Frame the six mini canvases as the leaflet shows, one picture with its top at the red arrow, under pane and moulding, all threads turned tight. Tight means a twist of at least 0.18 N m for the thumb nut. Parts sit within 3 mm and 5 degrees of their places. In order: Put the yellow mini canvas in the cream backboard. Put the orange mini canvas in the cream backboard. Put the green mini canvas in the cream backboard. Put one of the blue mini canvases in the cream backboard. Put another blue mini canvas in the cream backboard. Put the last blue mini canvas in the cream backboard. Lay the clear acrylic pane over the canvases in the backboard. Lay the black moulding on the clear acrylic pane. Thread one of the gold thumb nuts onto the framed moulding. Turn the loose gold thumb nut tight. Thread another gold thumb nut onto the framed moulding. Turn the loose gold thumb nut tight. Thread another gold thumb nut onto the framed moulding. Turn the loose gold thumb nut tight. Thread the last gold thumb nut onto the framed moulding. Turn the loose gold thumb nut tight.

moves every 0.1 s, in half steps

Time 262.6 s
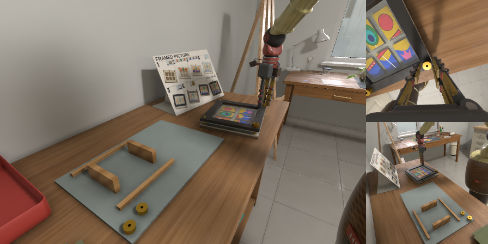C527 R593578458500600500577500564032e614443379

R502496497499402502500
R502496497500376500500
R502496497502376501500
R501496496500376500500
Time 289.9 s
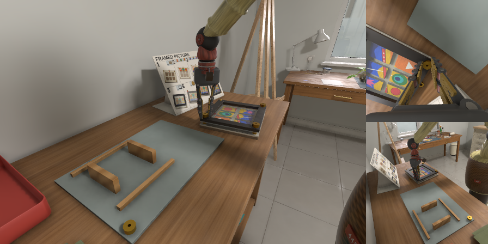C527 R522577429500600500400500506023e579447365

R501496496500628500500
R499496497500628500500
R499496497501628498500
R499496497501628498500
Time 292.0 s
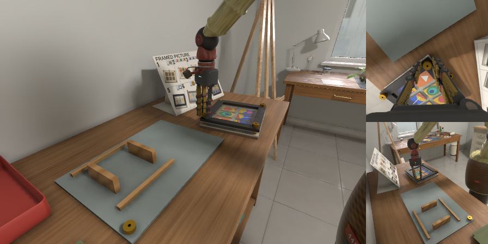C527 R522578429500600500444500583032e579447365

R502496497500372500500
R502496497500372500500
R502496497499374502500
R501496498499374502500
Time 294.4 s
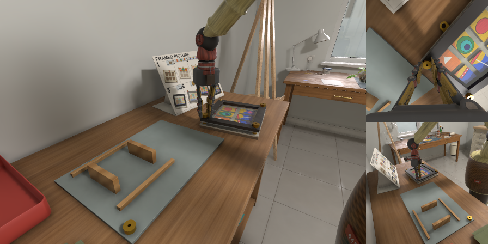C527 R522578429500600500596500527024e579447365

R501496498500500500495
Re498514499
hold
hold
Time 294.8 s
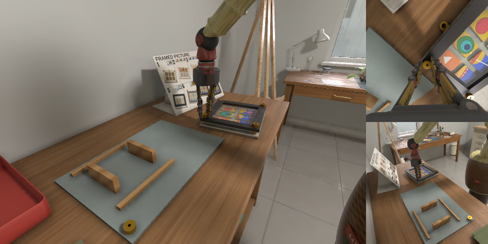C527 R522578429500600499596500527023e579448365

hold
R501496498502550501500
R501496498503600499500
R503496499501626498500
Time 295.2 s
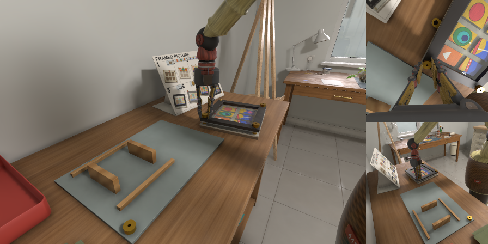C527 R522578429500600500600500494023e579448365

R503496499501626498500
R504496498501628498500
R504496498501628498500
R504496498501628498500
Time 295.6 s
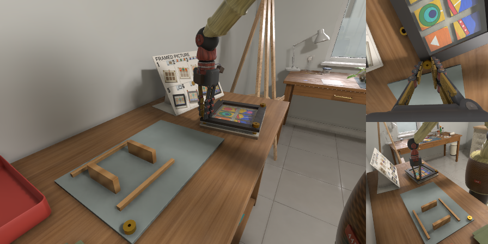C527 R522578429500600500558500418023e579448365

R505496496501628498500
R503496495500628500500
R503496495500628500500
R503496495500628500500
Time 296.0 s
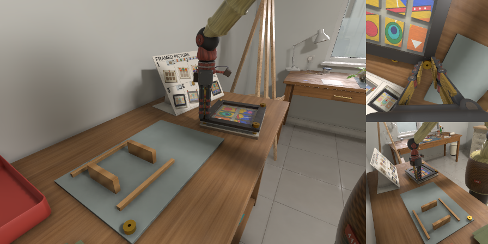C527 R522578429499600500472500404023e579447365

R503496495499628497500
R503496495499628497500
R502496494500626500500
R502496494500626500500
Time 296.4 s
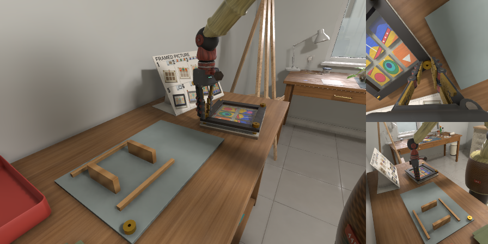C527 R522578429500600500408500462023e579448365

R502496494500628500500
R500496493500628500500
R500496493500628500500
R499496494500628500500
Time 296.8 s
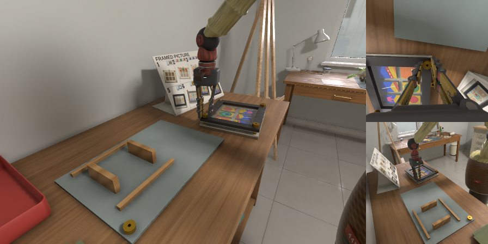C527 R523578429500600500413500549023e579447365

R499496494500628500500
R499496494500628500500
R498496496500628500500
R498496496500628500500
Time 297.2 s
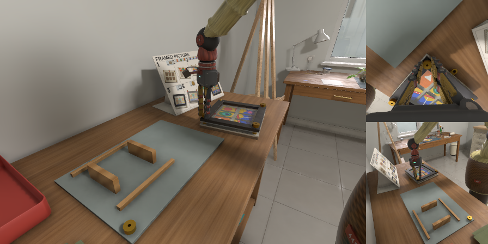C527 R523578429500600500484500599023e579448365

R499496497500620500510
R499496497500578500509
hold
hold
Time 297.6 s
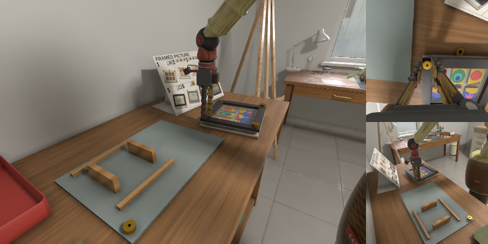C527 R522578429500600500540500592023e579448365

R499496497500500500500
hold
hold
hold
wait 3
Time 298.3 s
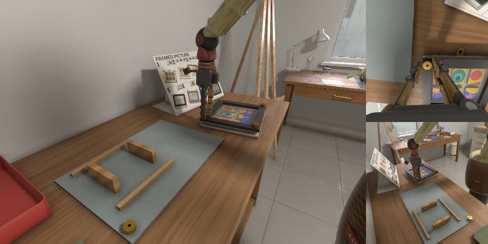C527 R522578429500600499540500592032e579448365

R504494498
hold
hold
hold
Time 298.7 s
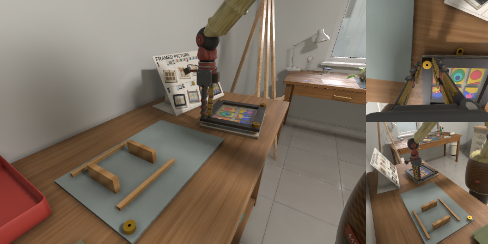C527 R523578429500600499540500592032e579447365

R499498497502450501500
R499498497502400501500
R499496497500374500500
R501496498500372500500
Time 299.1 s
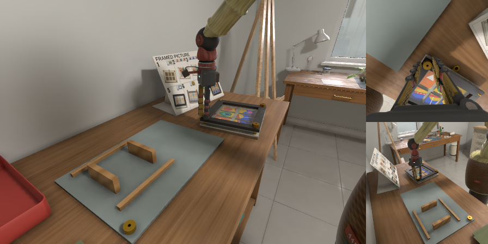C527 R522578429500600500475500597032e579447365

R501496498499372502500
R502496497499372502500
R501496498500372500500
R501496498500372500500
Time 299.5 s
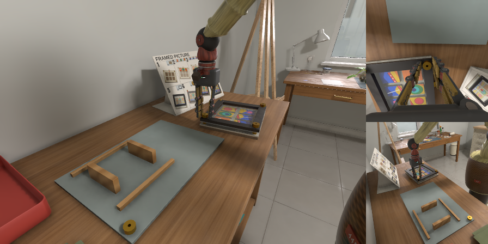C527 R522578429500600500408500540032e579447365

R501496498500374500500
R501496498500374500500
R502496497500372500500
R502496497499372502500
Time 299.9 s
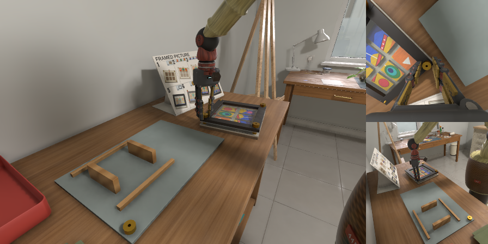C527 R522578429500600500411500454032e579447365

R501496498499372502500
R501496498500372500500
R501496498500372500500
R502496497500372500500
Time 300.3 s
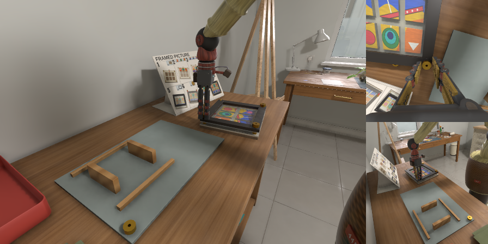C527 R522578429500600500481500402032e579448365

R502496497500374500500
R502496497500374500500
R501496498499372502500
R501496498499372502500
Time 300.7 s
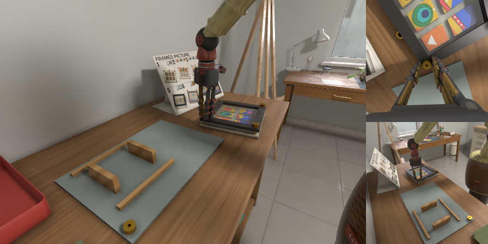C527 R522578429500600499565500424032e579448365

R501496498500372500500
R502496497500372500500
R502496497499372502500
R502496497499382502488
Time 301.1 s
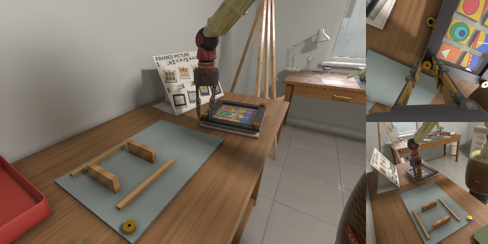C527 R522578429500600499600500504032e579448365

R501496498500422500500
hold
hold
hold
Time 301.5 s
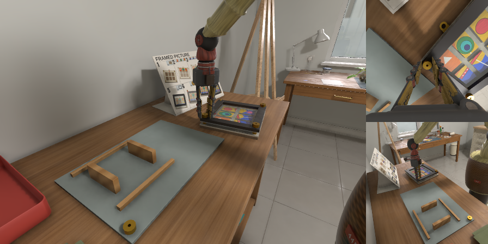C527 R522578429501600500596499527027e578448365

hold
hold
hold
R502496497501500503495
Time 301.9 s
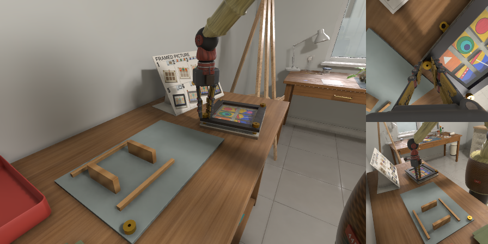C527 R522578429501600500596499526023e578448365

hold
hold
R502496497500548500500
R502496497500598500500
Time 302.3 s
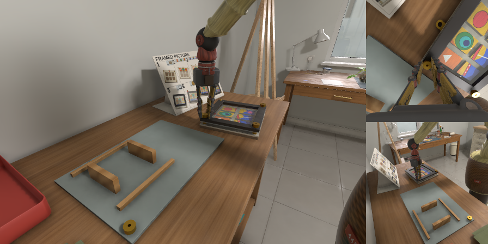C527 R522578429500600500600500506023e579447365

R502496497500626500500
R502496497501628498500
R502496497501628498500
R502496497500628500500
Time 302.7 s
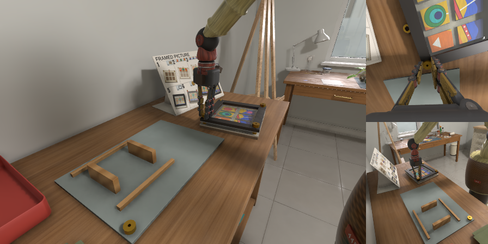C527 R522578429500600500567500426023e579447365

R502496497500628500500
R502496497500628500500
R503496495500628500500
R503496495500628500500
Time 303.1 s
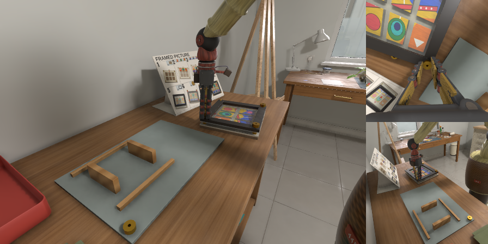C527 R522578429500600500483500401023e579447365

R502496494500628500500
R502496494501628498500
R502496494501628498500
R501496496500626500500
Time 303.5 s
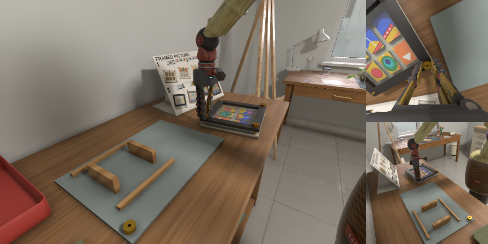C527 R522578429500600500412500452023e579447365

R501496496500626500500
R501496496500628500500
R501496496500628500500
R499496494500628500500
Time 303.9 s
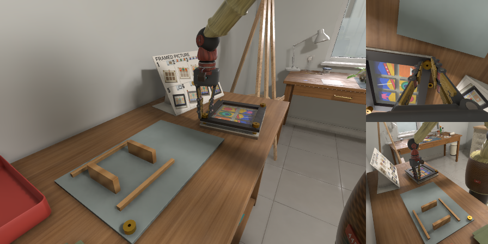C527 R523578429500600500408500538023e579447365

R499496494500628500500
R498496496500628500500
R499496497501628498500
R499496497501628498500
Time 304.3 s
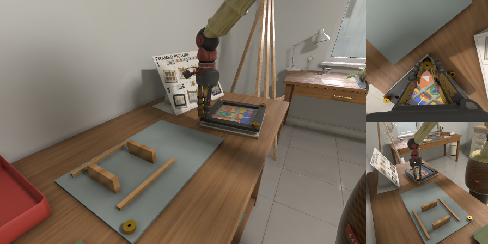C527 R522578429500600500473500596023e579447365

R499496497500628500500
R499496497502618501510
R499496497502578501509
R499496497500532500500
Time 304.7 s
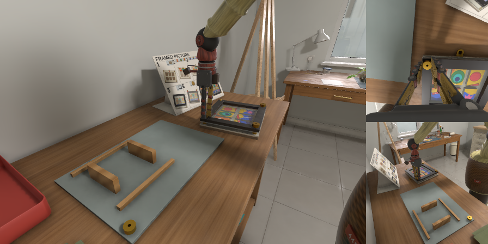C527 R522578429500600500540500592024e579447365

hold
R501496498
hold
hold
hold
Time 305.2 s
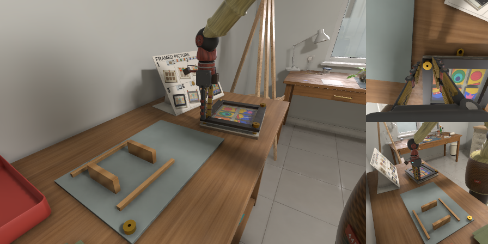C527 R522578429500600500540500592032e578448365

R502496497500452500500
R502496497500404500500
R502496497499380502500
R501496498499380502500
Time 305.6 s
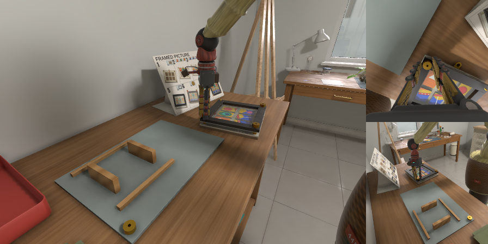C527 R522578429500600500488500599032e578448365

R503496499499378502500
R502496497500378500500
R502496497500378500500
R502496497499378502500
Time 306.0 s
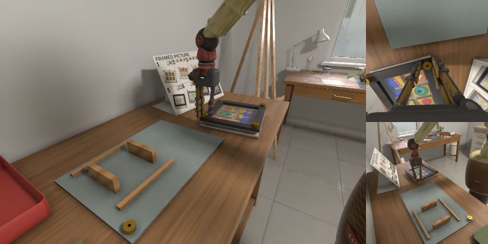C527 R522578429500600500417500556032e578447365

R501496498499378502500
R501496498499380502500
R501496498500380500500
R502496497500378500500
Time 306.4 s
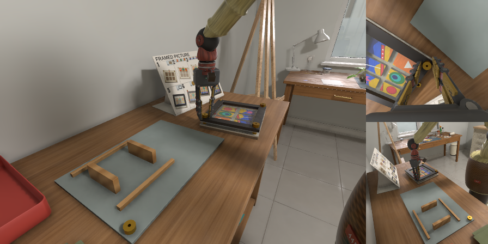C527 R522578429500600500403500475032e579447365

R502496497500378500500
R501496498499378502500
R501496498499378502500
R501496498499378502500
